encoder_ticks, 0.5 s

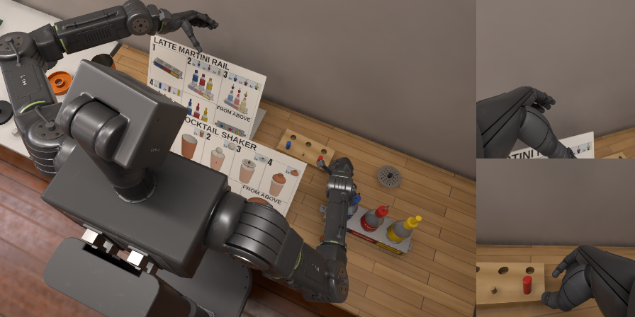R joints 0 35 -16 84 26 -31 56, 509 -316 86, 25 43 -87, 86 -51 0, 15, tips 12 20 105, 12 59 105, 6 36 62, -8 33 55, -18 33 50. L joints 72 60 -79 102 88 -28 55, 578 151 410, 1 -77 -64, -100 -1 0, 81, tips 13 10 103, 18 -89 104, 3 -90 105, -11 -90 102, -23 -88 86. Torso joints 921. Base. Camera -84 -248 1243, 38 17 -91, 41 -91 0
2048,2451,1870,3007,2341,1700,2687,15,12,20,105,12,59,105,6,36,62,-8,33,55,-18,33,50,2869,2735,1149,3212,3045,1728,2672,81,13,10,103,18,-89,104,3,-90,105,-11,-90,102,-23,-88,86,921,0,0,2048

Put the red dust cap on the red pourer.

2088,2388,1848,2923,2328,1753,2675,15,12,20,104,12,59,105,6,36,61,-8,33,55,-18,33,49,2869,2736,1149,3212,3045,1728,2672,81,13,10,103,18,-89,104,3,-90,106,-11,-90,102,-24,-88,86,921,0,0,2048
